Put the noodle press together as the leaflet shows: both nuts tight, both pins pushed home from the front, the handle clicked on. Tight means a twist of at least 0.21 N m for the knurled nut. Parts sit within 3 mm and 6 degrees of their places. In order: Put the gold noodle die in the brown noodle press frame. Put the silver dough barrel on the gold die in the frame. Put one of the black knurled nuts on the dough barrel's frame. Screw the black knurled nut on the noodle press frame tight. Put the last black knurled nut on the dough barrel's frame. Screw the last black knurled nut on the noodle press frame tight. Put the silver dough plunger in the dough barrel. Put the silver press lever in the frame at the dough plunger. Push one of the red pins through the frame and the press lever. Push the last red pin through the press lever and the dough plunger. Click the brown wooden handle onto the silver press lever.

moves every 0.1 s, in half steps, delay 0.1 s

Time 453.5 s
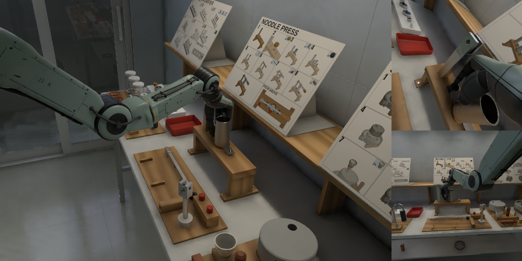C529 R522651524500600500551500586013t518533648i521578650m508554584r486550575e446598439

Rt487504500i513496500
Rt484508500i515492500
Rt489509500i510491500
Rt498510500i503491499
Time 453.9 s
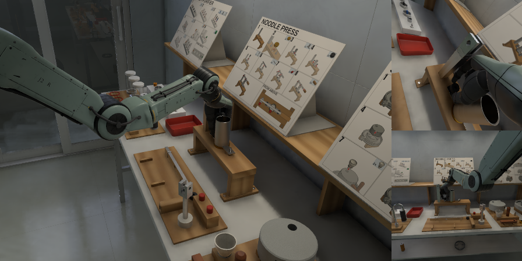C529 R522651524500600500551501586011t506535649i534576651m508554584r486550575e446598439

Rt506511499i496490497
Rt510512499i494489497
Rt511507500i495492498
Rt511506500i495493498
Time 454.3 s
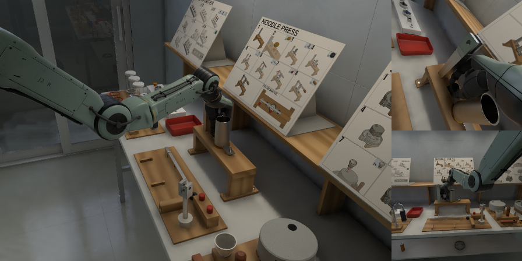C529 R522651524500600499552501586000t503543649i536568650m508554584r486550575e446598439

Rt511506499i494493497
Rt511506498i493493496
Rt512507497i493493496
Rt513508497i494492496
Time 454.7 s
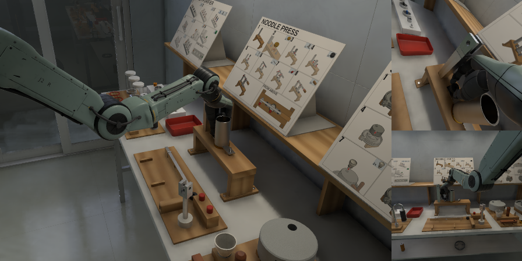C529 R522651524500600500551500586003t507540649i532571651m508554584r486550575e446598439

Rt512509497i494491497
Rt511511497i495490497
Rt509511497
Rt504499500i498501500
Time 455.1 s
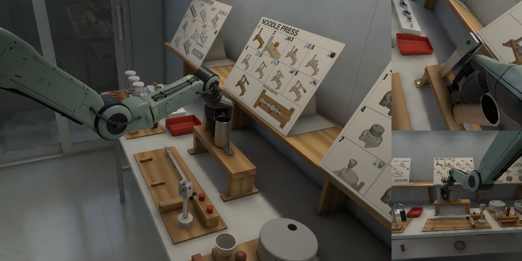C529 R522651524500600500551500586009t516536649i524575651m508554584r486550575e446598439

Rt502496500i499504500
Rt501496500i500505500
Rt495498499i504503499
Rt489502500i511499500
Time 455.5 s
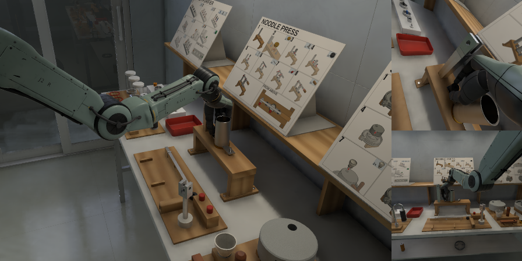C529 R522651524500600500551500586014t519532649i521578651m508554584r486550575e446598439

Rt484506500i515494500
Rt486509500i513491500
Rt494509499i506491499
Rt503511499i498490498
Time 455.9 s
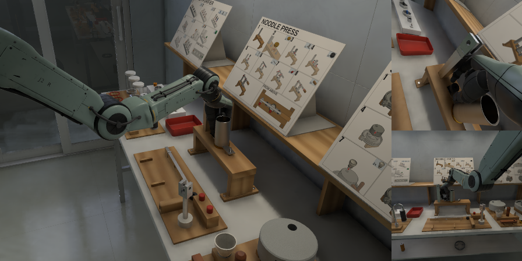C529 R522651524500600499552501586009t504536649i536574651m508554584r486550575e446598439

Rt509512499i494489497
Rt510507500i494491498
Rt510506500
Rt511506499i495493497
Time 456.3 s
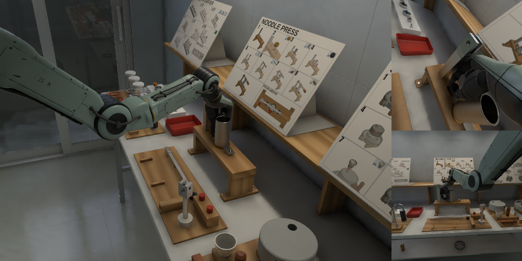C529 R522651524500600500552501586000t504543649i535568650m508554584r486550575e446598439

Rt511506499i494493497
Rt512506498i493493496
Rt513507498i493493496
Rt514508497i494492496
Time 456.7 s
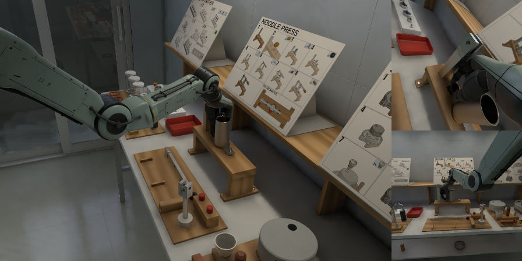C529 R522651524500600500551500586004t507540649i531571651m508554584r486550575e446598439

Rt514509498i495491497
Rt512511497i495490497
Rt506500500i496500500
Rt504497500i498502500
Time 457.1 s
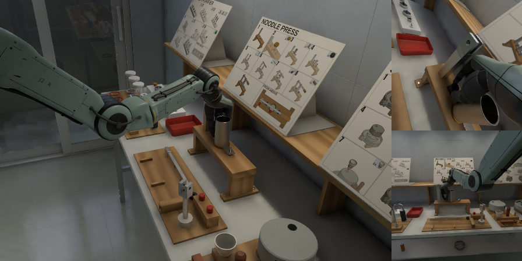C529 R522651524500600500551500586010t516535649i523575650m508554584r486550575e446598439

Rt502496500i500504500
Rt499497499i503503499
Rt492500499i509500499
R500500500t486505500i514495500
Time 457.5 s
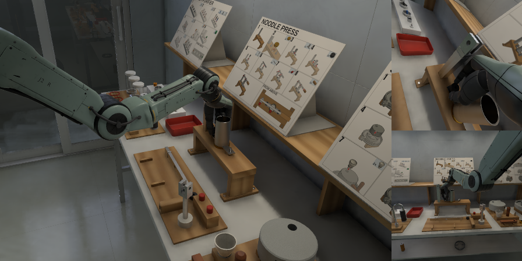C529 R522651524500600500551501586016t519532649i522579650m508554584r486550575e446598439

Rt484509500i514492500
Rt490509500i509491500
R500500500t499510500i501491499
Rt507511499i495490498
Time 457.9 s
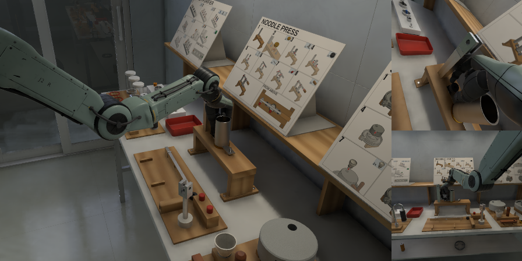C529 R522651524500600500552501586005t502538649i537572650m508554584r486550575e446598439

Rt510511499i493488497
Rt511507500i495491498
Rt511506500i495492497
Rt512506499i495493497
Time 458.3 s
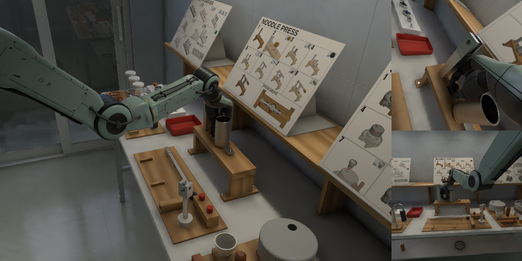C529 R522651524500600500552500586000t504542649i535569651m508554584r486550575e446598439

Rt512506498i493493496
Rt514507498i493493496
Rt514508497i493492496
Rt514509497i494491496
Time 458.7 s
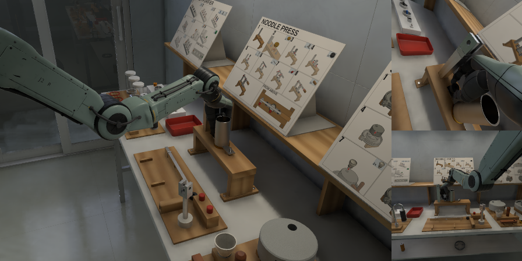C529 R522651524500600500551500586006t507538649i530573650m508554584r486550575e446598439

Rt513511497i495489497
Rt511512497
Rt504499500i498501500
Rt501496500i499504500
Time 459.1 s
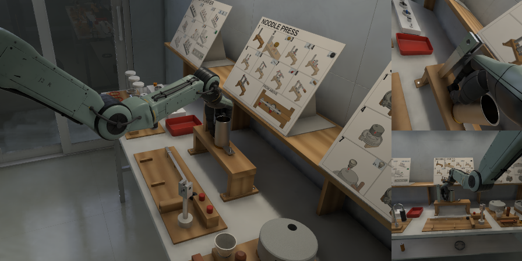C529 R522651524500600500551500586010t518535649i522576651m508554584r486550575e446598439

Rt499496499i501504499
Rt494498500i506501500
Rt487503500i512497500
Rt484507500i515493500
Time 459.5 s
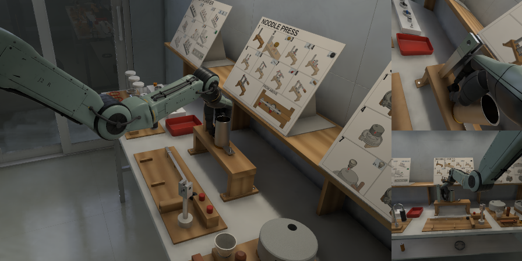C529 R522651524500600500551501586016t518532648i523579650m508554584r486550575e446598439

Rt488510500i512491500
Rt496510500i504491499
Rt504511500i497490498
Rt509511499i493489497
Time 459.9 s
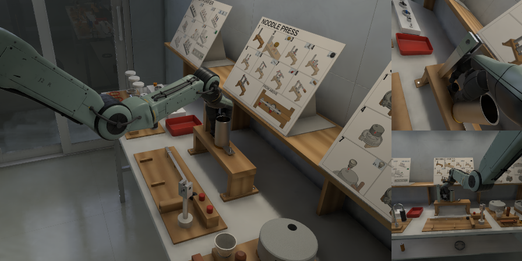C529 R522651524499600500552501586003t502540649i538570650m508554584r486550575e446598439

Rt511507500i495492498
Rt511506499i496493497
Rt511506499i495493497
Rt512506498i494493496
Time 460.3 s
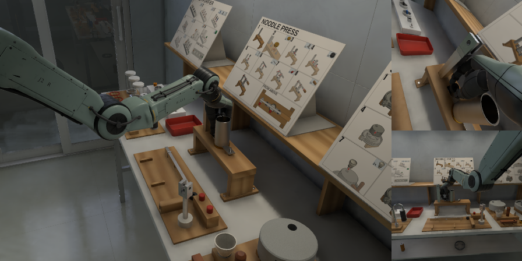C529 R522651524500600500551500586000t505542649i535569650m508554584r486550575e446598439

Rt512506498i493493497
Rt513507497i493493496
Rt512509497i493492496
Rt512510497i494491497
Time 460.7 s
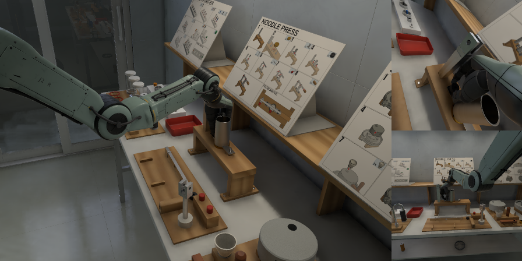C529 R522651524500600500551500586006t510538649i529573650m508554584r486550575e446598439

Rt510511497
Rt504499500i497501500
Rt502497500i499503500
Rt501496500i500504500
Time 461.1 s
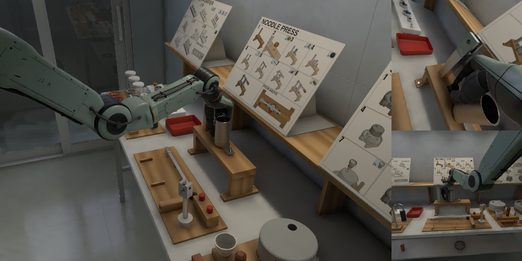C529 R522651524500600500551500586010t518535649i521576650m508554584r486550575e446598439

Rt497497500i504503500
Rt490501500i510500500
Rt485506500i514495500
Rt485509500i514492500
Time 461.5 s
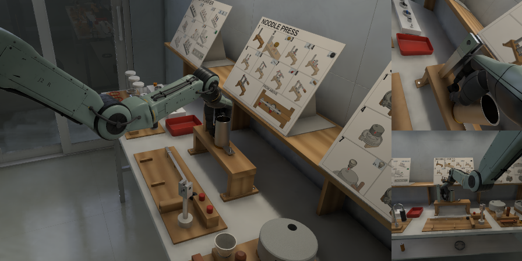C529 R522651524500600500551501586016t515531649i525579650m508554584r486550575e446598439

Rt492509499i507491499
Rt502510499i500490498
Rt509511499i495489497
Rt510510499i494489497
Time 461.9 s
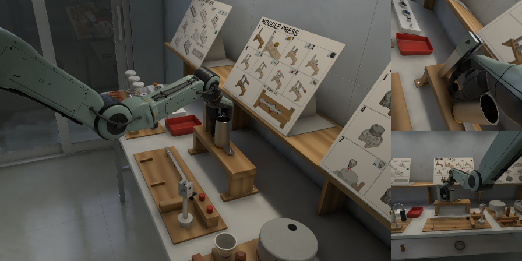C529 R522651524499600500552501586000t502542649i537569650m508554584r486550575e446598439

Rt510506500i495492498
Rt510505500i494493498
Rt511505499i494493497
Rt512506498i493493496
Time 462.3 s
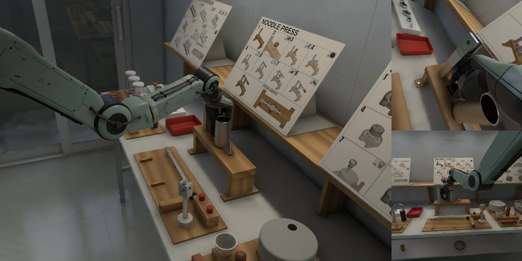C529 R522651524500600500552500586000t505542649i535569650m508554584r486550575e446598439

Rt513507498i493493496
Rt514508498i493492497
Rt514509498i494491497
Rt513511497i496490497
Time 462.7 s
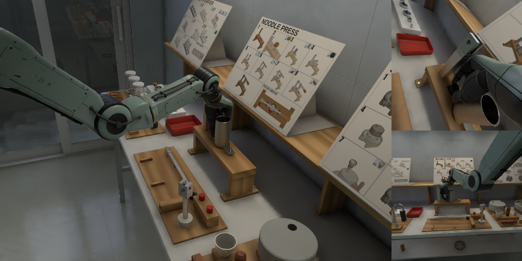C529 R522651524500600500551500586007t510537649i527574650m508554584r486550575e446598439

hold
Rt504498499i498502499
Rt503496499i499504499
Rt500496500i501504500
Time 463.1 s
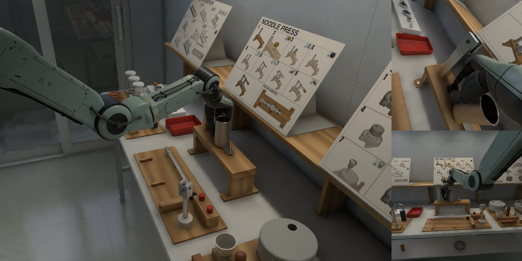C529 R522651524500600500551500586011t517534649i521576651m508554584r486550575e446598439

Rt494499500i508501500
R500500500t486504500i513496500
Rt484509500i515492500
Rt489510500i510491500
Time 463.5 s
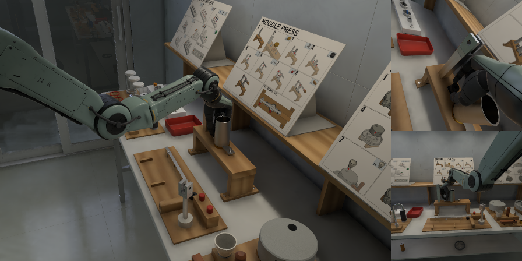C529 R522651524500600500551501586015t512532649i528579650m508554584r486550575e446598439

Rt498510500i502491499
Rt506511499i496490498
Rt510511499i494488497
Rt511507500i495491498
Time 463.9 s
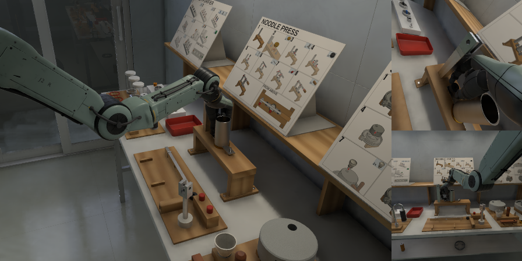C529 R522651524500600500552501586000t503542649i537569650m508554584r486550575e446598439

Rt511506500i495492497
Rt512506499i494493497
Rt512506498i493493496
Rt514507498i493492496
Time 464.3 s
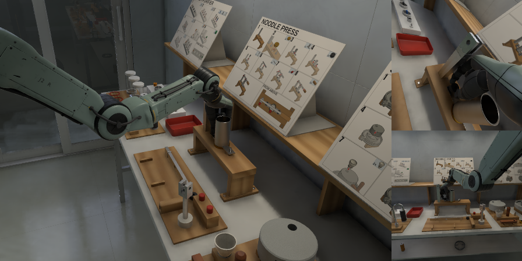C529 R522651524500600500551500586002t505541649i534570651m508554584r486550575e446598439

Rt514508497i493491496
Rt514509497i494490496
Rt512511497i495490496
Ri497489497
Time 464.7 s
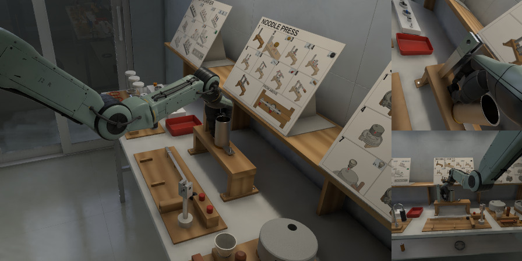C529 R522651524500600500551500586009t513536649i526575651m508554584r486550575e446598439

Rt503499500i497501500
Rt502496500i499504500
Rt501495500
Rt496497500i505502500
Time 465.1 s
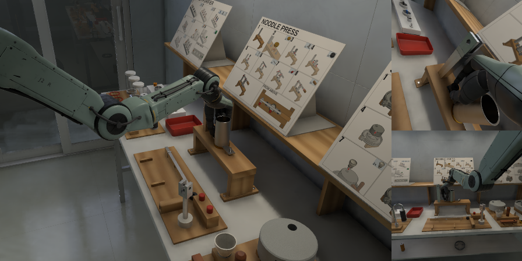C529 R522651524500600500551500586012t518534649i521577651m508554584r486550575e446598439

Rt489502500i511498500
Rt484507500i515494500
Rt486509500i513492500
Rt494509499i506491499
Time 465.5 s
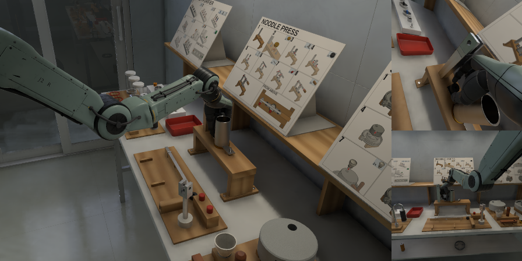C529 R522651524500600500551501586013t509533649i532577651m508554584r486550575e446598439

Rt503511499i498490498
Rt509512499i494489497
Rt510507500
Rt510506500i495493498
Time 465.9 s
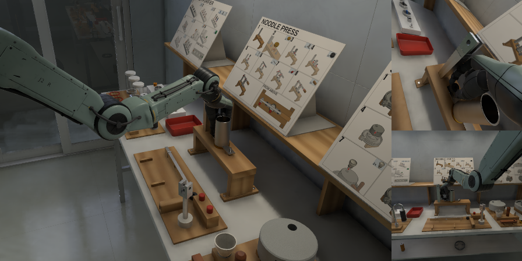C529 R522651524500600500552501586000t503543649i536568650m508554584r486550575e446598439

Rt511506499
Rt511506499i494493497
Rt512506498i493493496
Rt513507497i493493496
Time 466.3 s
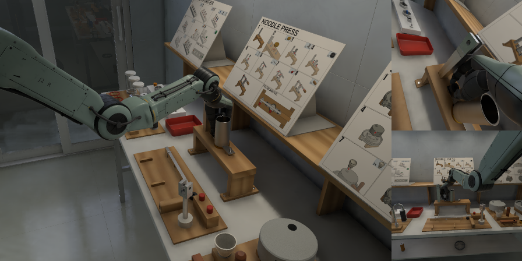C529 R522651524500600500551500586002t506541649i533570651m508554584r486550575e446598439

Rt513508497i493492496
Rt513510497i495491497
Rt511511497i496490497
Rt505500500i496501500
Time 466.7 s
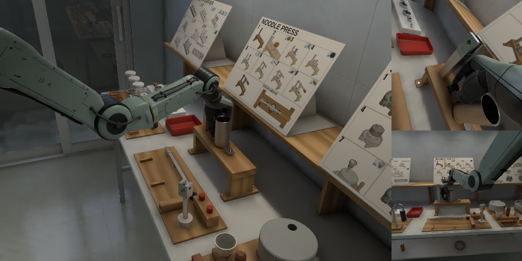C529 R522651524500600500551500586009t514536649i524574650m508554584r486550575e446598439

Rt503497500i498503500
Rt502496500i500504500
Rt498497500i503503500
Rt492500500i509500500
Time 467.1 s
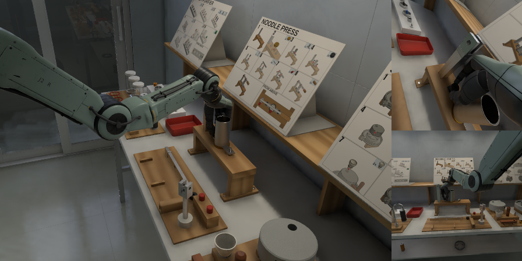C529 R522651524500600500551500586014t519533649i521578650m508554584r486550575e446598439

Rt486505500i514496500
Rt484508500i514492500
Rt490509499i509491499
Rt499510499i501491498
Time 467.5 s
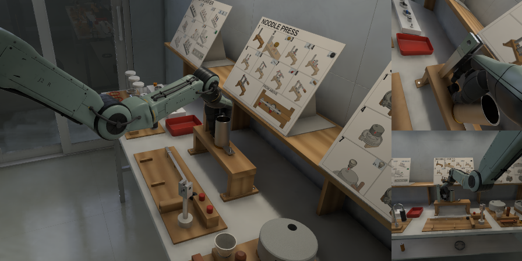C529 R522651524500600499551501586010t506535649i535575651m508554584r486550575e446598439

Rt507512499i495489497
Rt510511499i493489497
Rt510506500i495492498
Rt511506500i496493498
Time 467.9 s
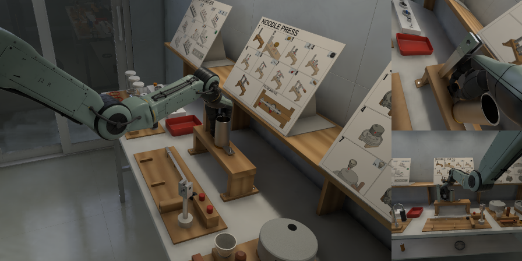C529 R522651524500600500552500586000t503543649i535568650m508554584r486550575e446598439

Rt512505499i495493497
Rt513505499i494493497
Rt514506498i493493496
Rt514507498i493492497
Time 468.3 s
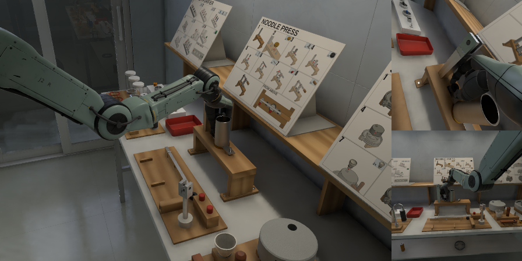C529 R522651524500600500551500586003t506540649i532571650m508554584r486550575e446598439

Rt514509497i493492496
Rt513511497i494490497
Rt511512497
Rt505499500i498501500
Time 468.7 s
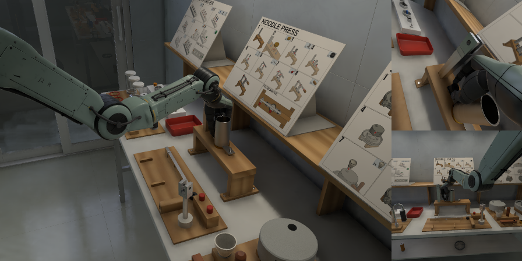C529 R522651524500600500551500586010t515535649i523575650m508554584r486550575e446598439

Rt502496499i500504499
Rt500496499i501504499
Rt494499500i506501500
R500500500t488503500i512497500
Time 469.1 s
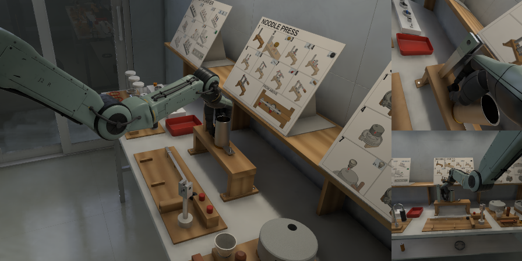C529 R522651524500600500551501586015t519532648i521579650m508554584r486550575e446598439

Rt484508500i515493500
Rt488509500i512491500
Rt495509500i504491499
Rt504511499i497490498
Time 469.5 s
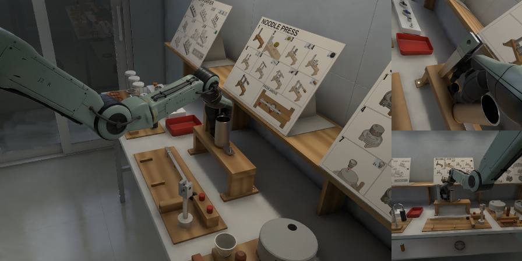C529 R522651524500600500552501586007t503537649i536573650m508554584r486550575e446598439

Rt509512499i493489497
Rt511507500i494491498
hold
Rt512506499i496492497
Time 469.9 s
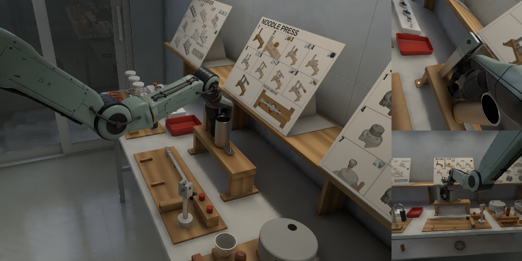C529 R522651524500600500552500586000t503542649i535569650m508554584r486550575e446598439

Rt512506498i494493496
Rt514506498i493493496
Rt514507498i492493496
Rt514509498i493491497
